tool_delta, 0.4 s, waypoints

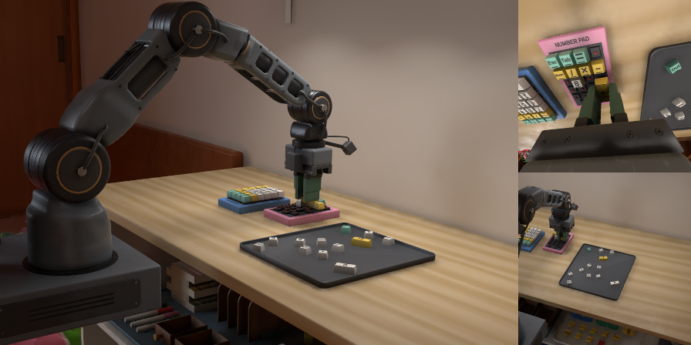R 108 346 1426, 0 100 -1, 58 -1 -81, 17. Base. Camera 407, 0 21 98, 100 -2 0

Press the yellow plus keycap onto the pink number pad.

R500498503500500502497 B500500500
